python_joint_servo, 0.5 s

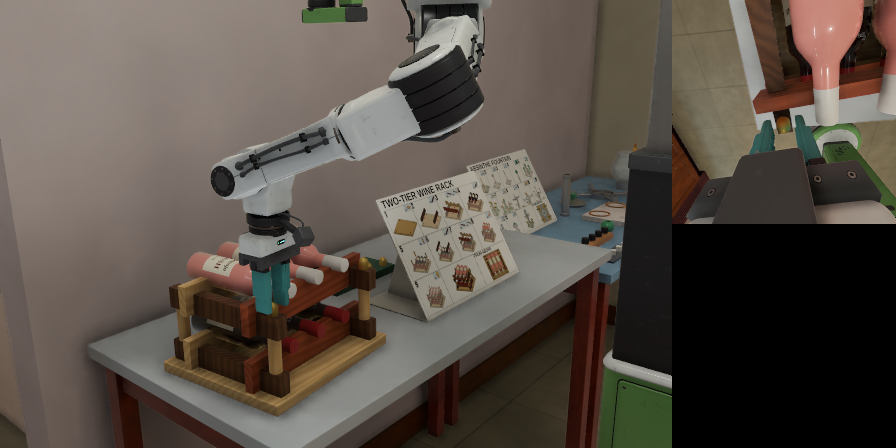R joints -126 84 117 113 -73 -68 3, 446 331 189, 1 -1 -100, 10 -100 1, 32. Torso joints 600. Base. Camera -347 1034 619, 65 -71 -27, -74 -67 -3
arm.servo_j([-2.205, 1.460, 2.034, 1.973, -1.279, -1.184, 0.053])
arm.gripper.move(0.032)
torso.move(0.600)
base.move(0.000, 0.000, 0.000)

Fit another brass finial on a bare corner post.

arm.servo_j([-2.127, 1.543, 1.925, 2.156, -1.350, -1.279, -0.155])
arm.gripper.move(0.037)
torso.move(0.599)
